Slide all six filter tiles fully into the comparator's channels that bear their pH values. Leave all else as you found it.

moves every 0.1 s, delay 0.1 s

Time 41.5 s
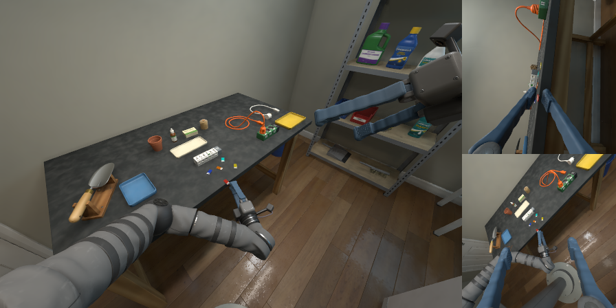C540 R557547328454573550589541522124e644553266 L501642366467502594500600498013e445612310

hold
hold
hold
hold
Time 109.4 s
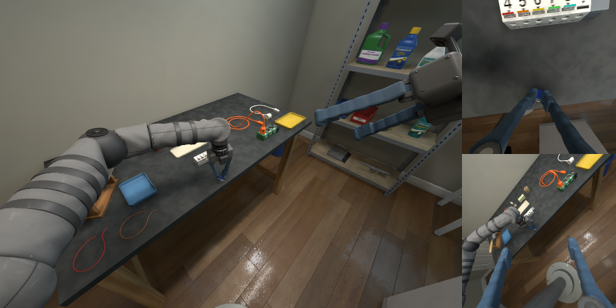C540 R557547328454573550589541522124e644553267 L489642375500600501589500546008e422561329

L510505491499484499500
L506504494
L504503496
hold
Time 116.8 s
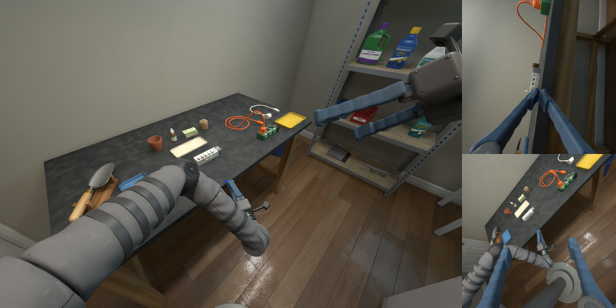C540 R557547328454573550589541522124e644553266 L498642369466500594500600500001e466581322

hold
L500498500
L500495500
L500492501497500498500
L499490504493500494500
L496489509489500489500
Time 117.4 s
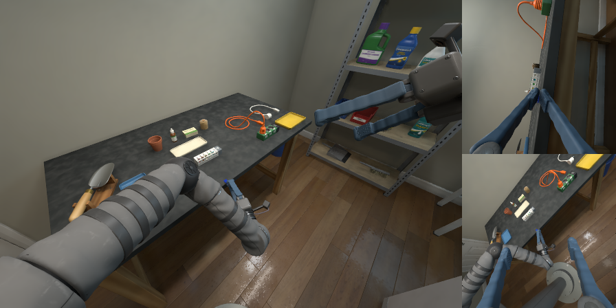C540 R557547328454573550589541522124e644553266 L498641369467501594501600499000e465579323

L495488513486501486500
L495486517484501485500
L494485519483502485500
L493485522483502485500
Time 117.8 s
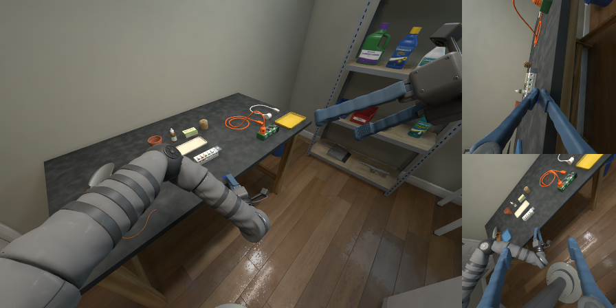C540 R557547328454573550589541522124e644553266 L496637373468521592516597483000e454570328

L492485524483501485500
L492485526483501484500e457465503
L491485528483501484500e455468500
L490485529483501484500
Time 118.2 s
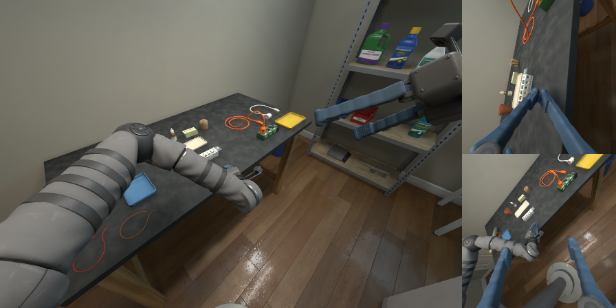C540 R557547328454573550589541522124e644553266 L494631382476545586533587463000e439557330

L489486530483501484500
L489487530483501484500
L489488530483501484500
L489489530484501484500
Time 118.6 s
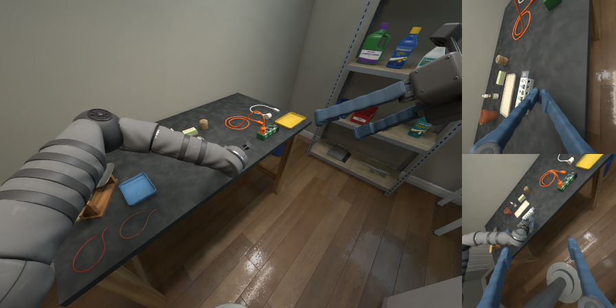C540 R557547328454573550589541522124e644553266 L490626393487566574548569446000e424549329

L490490529484501484500
L490493528483501484500
L490494526483501484500
L491497524483501484500
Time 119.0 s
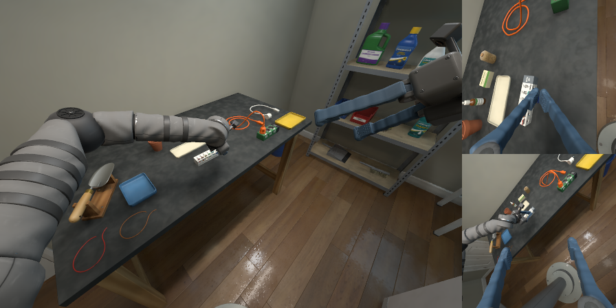C540 R557547328454573550589541522124e644553266 L486623403502581558559546434000e414548327

L491499522484501485500
L493503520484500485500
L494505517484500486500
L495507512486500488500
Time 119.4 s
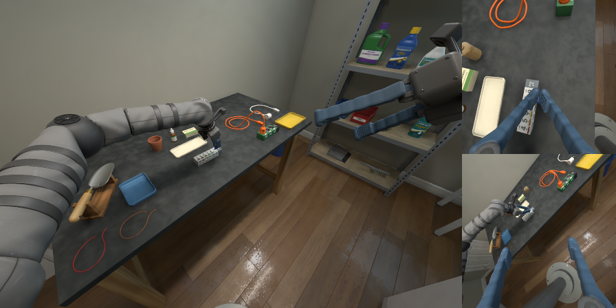C540 R557547328454573550589541522124e644553266 L483622412518590540565519426000e413553327

L496507509491500491500
L497507506495500495500
L498506503
L499505501
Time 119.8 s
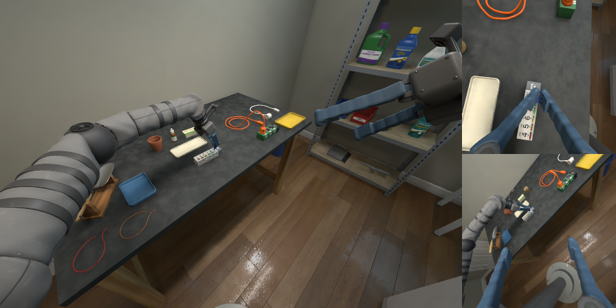C540 R557547328454573550589541522124e644553266 L481625415530592527566501425000e417558328

L500504500500500500500
L500503500
L500502500
hold
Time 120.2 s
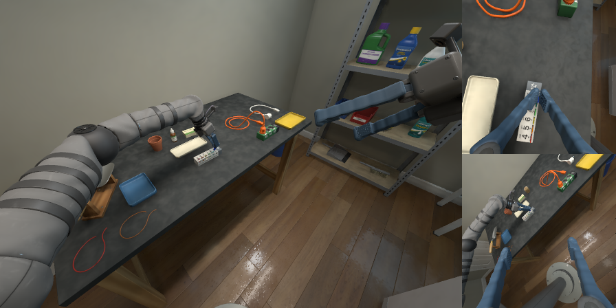C540 R557547328454573550589541522124e644553266 L481626416530592526566500425000e418559328

L500501500
hold
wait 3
L502503501499501499500
L503505501498502498500
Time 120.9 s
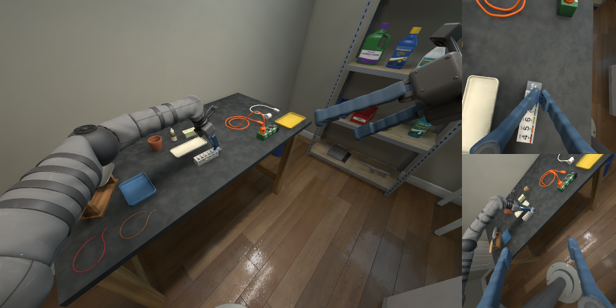C540 R557547328454573550589541522124e644553266 L481627416530592526566500425000e418559328

L502506501
L501504501
L500503501
hold
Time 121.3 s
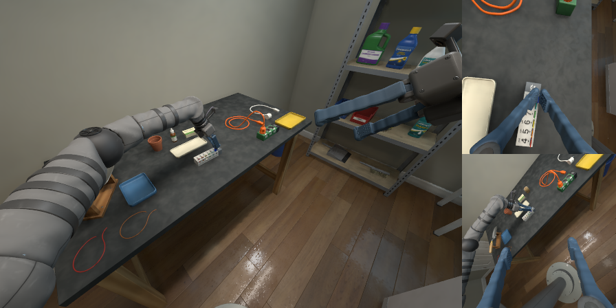C540 R557547328454573550589541522124e644553266 L482628416532592524564497424000e420561328

L501502501
L501502501
L501503501
L500503500
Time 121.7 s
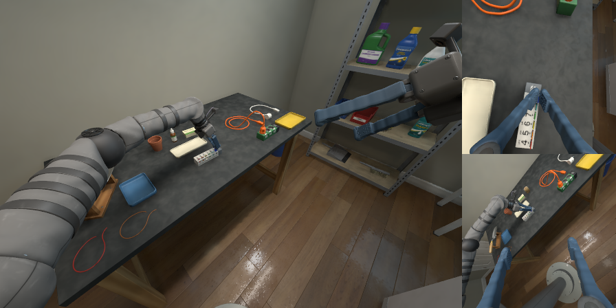C540 R557547328454573550589541522124e644553266 L482629416532592524565498424000e420561328

hold
hold
hold
L500503500
L500506500
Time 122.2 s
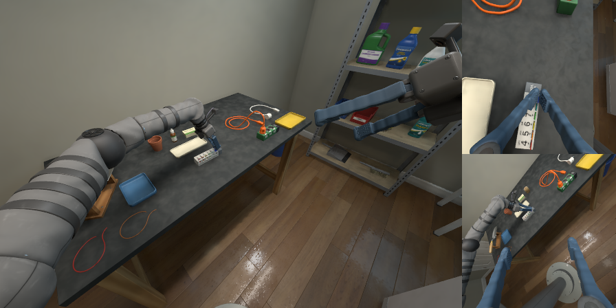C540 R557547328454573550589541522124e644553266 L482630416532592524565498424000e420562328

L500507500
L500507500
L500506500
L500505500
